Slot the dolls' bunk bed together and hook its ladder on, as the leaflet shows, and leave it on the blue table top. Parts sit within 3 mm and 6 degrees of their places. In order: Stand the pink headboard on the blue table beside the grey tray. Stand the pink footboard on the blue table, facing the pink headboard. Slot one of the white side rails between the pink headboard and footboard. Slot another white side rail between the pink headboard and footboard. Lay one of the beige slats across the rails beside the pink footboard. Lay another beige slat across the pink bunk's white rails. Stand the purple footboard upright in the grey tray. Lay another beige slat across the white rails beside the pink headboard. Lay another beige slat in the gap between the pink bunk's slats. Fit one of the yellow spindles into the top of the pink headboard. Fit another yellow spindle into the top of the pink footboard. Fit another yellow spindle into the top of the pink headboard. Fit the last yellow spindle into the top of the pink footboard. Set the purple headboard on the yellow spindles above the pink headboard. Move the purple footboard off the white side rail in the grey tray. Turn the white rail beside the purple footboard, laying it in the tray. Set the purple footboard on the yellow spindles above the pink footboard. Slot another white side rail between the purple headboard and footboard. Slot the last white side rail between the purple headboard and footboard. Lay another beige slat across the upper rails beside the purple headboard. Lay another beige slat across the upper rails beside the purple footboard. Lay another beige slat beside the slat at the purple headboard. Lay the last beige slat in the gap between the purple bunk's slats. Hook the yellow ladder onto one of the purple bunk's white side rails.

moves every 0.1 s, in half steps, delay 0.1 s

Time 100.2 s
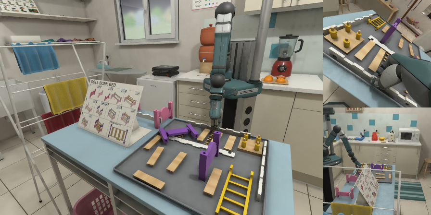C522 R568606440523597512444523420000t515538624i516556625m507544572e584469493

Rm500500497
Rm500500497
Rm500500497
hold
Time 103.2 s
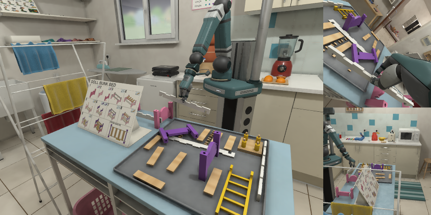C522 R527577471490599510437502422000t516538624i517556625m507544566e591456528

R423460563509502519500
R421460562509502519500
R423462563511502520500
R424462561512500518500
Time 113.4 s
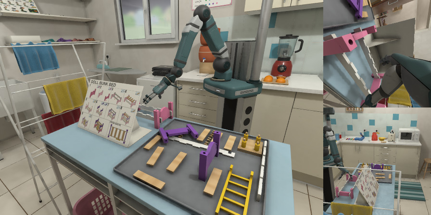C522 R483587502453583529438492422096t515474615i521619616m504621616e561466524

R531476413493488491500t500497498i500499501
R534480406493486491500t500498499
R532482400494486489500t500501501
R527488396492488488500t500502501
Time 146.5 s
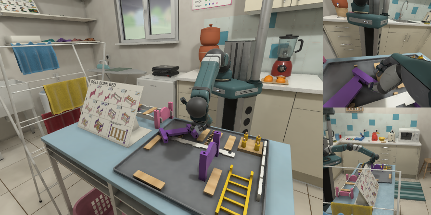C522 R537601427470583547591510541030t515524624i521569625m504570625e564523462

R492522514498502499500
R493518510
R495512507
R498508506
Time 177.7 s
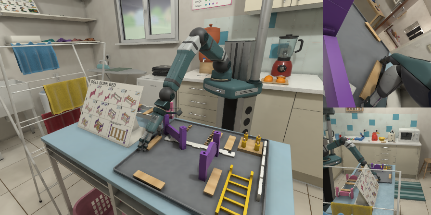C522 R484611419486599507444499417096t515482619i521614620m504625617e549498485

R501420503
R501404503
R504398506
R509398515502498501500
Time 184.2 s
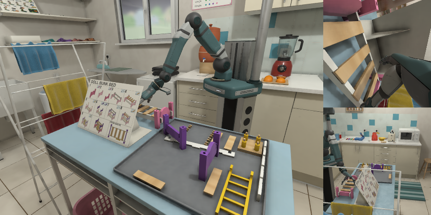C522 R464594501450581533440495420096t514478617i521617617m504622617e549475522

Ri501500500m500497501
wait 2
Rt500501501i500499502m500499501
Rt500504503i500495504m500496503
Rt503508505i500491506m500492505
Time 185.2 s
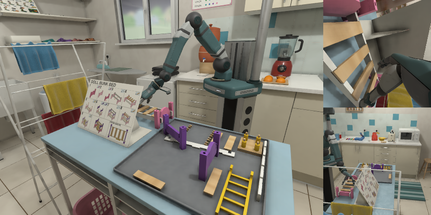C522 R464593501451581533440495420096t517486622i521607624m504608624e549475522

hold
hold
hold
R518490488499498497500t500506502i500491502m500493501
R540478473495498496500t500512502i500483502m500487501
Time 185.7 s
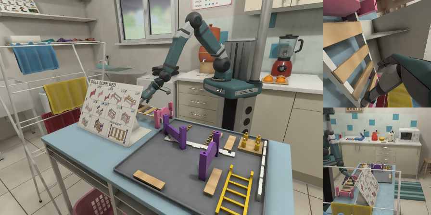C522 R465593501451581533440495420096t515488623i521606624m504606625e549475522

R560466460492496494500t500511501i500484501m500488500
R572462453492494492500t500511500i500489500m500489500
R577462446491492492500t500509500i500490500m500489500
R580464445491492490500t500510500i500488500m500488500
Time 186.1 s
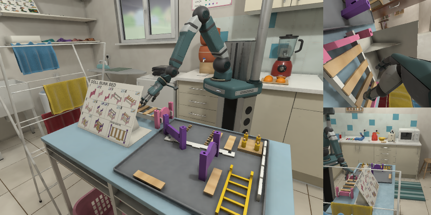C522 R480585490454585525443493418069t515503625i521586626m504589626e563466521

R583470442491492490500t500511500i500489500m500488500
R586478441491490490500t500510500i500488500m500488500
R587486439492490488500t500509500i500494500m500488500
R587490439492488488500t500509500i500494500m500494500
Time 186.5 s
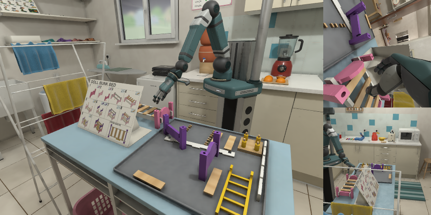C522 R499580478459590517449492415042t515515625i521572626m504574626e575461521

R588494437492488488500t500510500m500494500
R590498436492486488500t500508498i500491498m500496498
R590502436495486487500t500504500i500499500m500498500
R589504438495486487500t501510498i500494499m500496499
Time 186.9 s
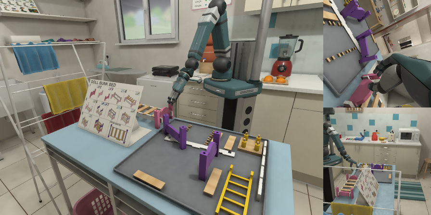C522 R518579465465593509457492410026t515525624i521565625m504568625e583459521

R590508436495486487500t502520495i499489497m500493499
R590510436495484487500t500499500i500503500m500501500
R590512436497484488500i500507501m500503501
R590514436497484488500
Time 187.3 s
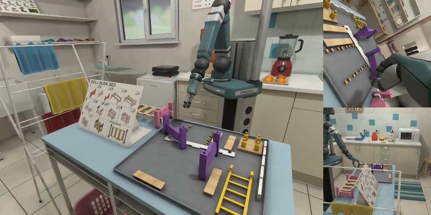C522 R534581454472596503465493407015t516534623i521563624m504566625e586458519

R590516436497484486500
R593516435499484487500
R590516436499486487500
R592518437499486487500
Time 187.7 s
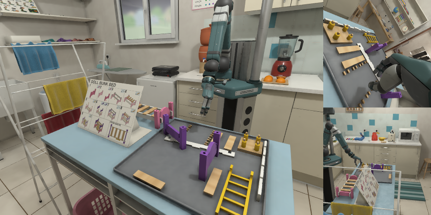C522 R553584441480598499475495403027t515526624i521568625m504568625e588460513

R592520437498486488500
R592520437498486488500
R592518437501488487500
R591518439503490488500
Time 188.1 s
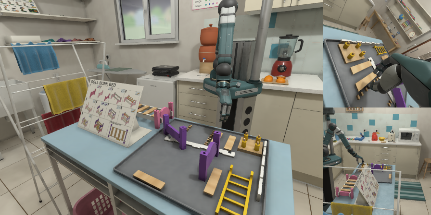C522 R571589428489599498485496401027t515526624i521568625m504568625e591462504

R588518442502490490500
R579516447502492490500
R561512459501494492500
R544508473
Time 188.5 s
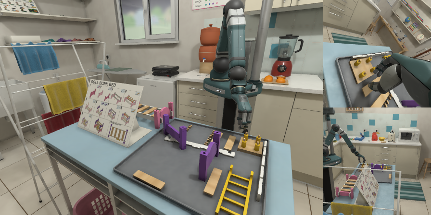C522 R588592416496600500491500400027t515526624i521568625m504568625e595466495

R525504487499498497500
R510502496
hold
hold
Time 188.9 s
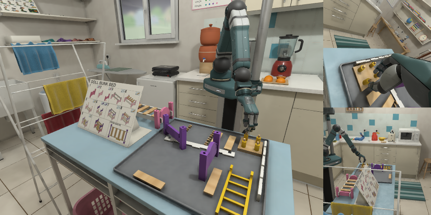C522 R592593413498600500493500400027t515526624i521568625m504568625e597468492

R503518499
R501534498
R500542500
R500540500
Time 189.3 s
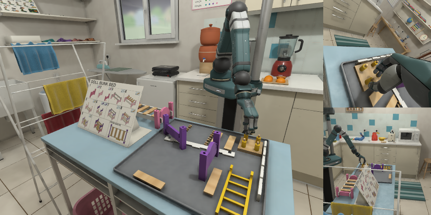C522 R592598413498600500493500400027t515526624i521568625m504568625e597470489

R500532500
R500522500
R500512500
hold
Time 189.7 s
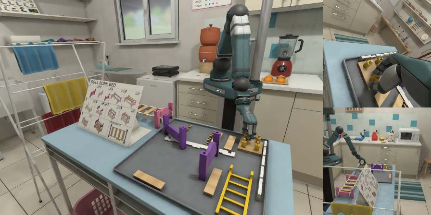C522 R593604413498600500493500400027t515526624i521568625m504568625e596474483

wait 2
Rt500505500i500496500m500495500
hold
Ri500496500m500495500
Rt500504500i500496500m500495500
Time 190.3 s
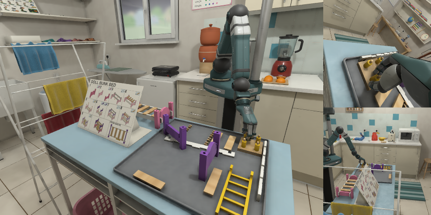C522 R593604413498600500493500400021t515529624i521565625m504564625e596474483

Ri500496500m500495500
Rt500503500i500496500m500495500
Rt500499500i500496500m500499499
Ri500496500m500500499
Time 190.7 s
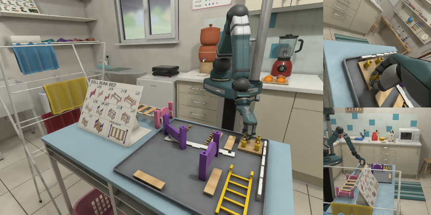C522 R593604413498600500493500400013t516532624i521561625m504560626e596474483

Ri500495500
Rt500505499i500499500m500498500
Rt500509498i500498499m500497500
Rt500507499i500500499
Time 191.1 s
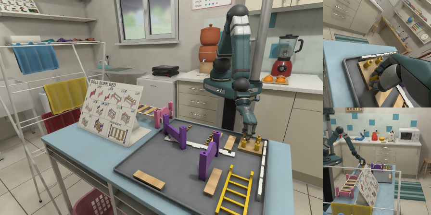C522 R593604413498600500493500400013t515531624i521558626m504559625e596474483

Ri500498499m500497499
Rt500506498i500496498m500496498
Rt500507498
Rt500508498i499495499m501495498
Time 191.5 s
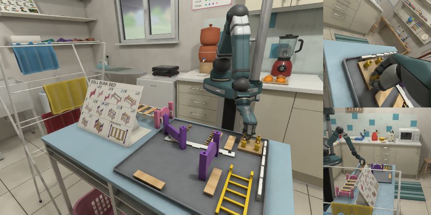C522 R593604413498600500493500400011t516533624i521558625m504559626e596474483

Ri499496499
hold
hold
hold
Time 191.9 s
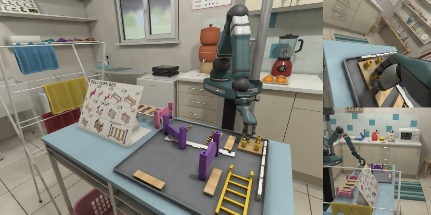C522 R593604413498600500493500400010t516533624i521557625m504559625e596474483

hold
Rm500495498
hold
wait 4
R499478502500502500500
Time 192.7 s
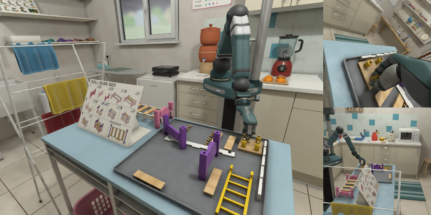C522 R593604413498600500493500400010t516533624i521557625m504559625e596474483

R494460504
R477464512500506500500
R456476521500510500500
R435480529500516500500
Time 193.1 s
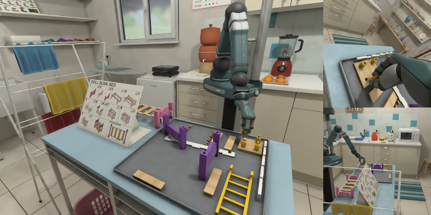C522 R589598415498600500489499401010t515533624i521557625m504559625e596470489

R420480535500520500500
R409478540500522500500
R407478541502524501500
R406480542502524501500
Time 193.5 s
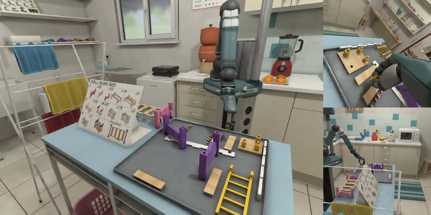C522 R572593422499600500474499403010t515533624i521557625m504559625e590467496

R404478542502524501500
R404478542500524500500
R403480544500524500500
R403478544502524501500
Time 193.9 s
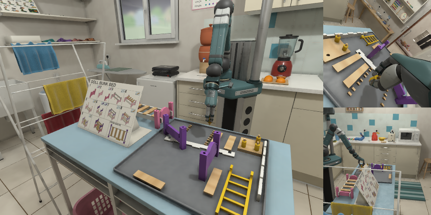C522 R550588432499600500455500411010t515533624i521557625m504559625e584463504

R403478544502524501500
R402478545499524502500
R402478545499524502500
R402478545502524501500
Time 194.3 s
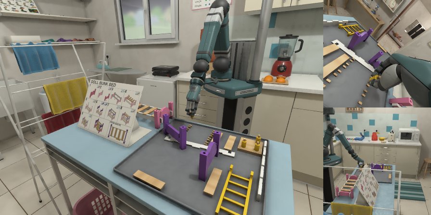C522 R533584440499600500441500419010t515533624i521557625m504559625e581463509

R403478544502522501500
R403478544499522502500
R405478544499522502500
R404478546502520501500
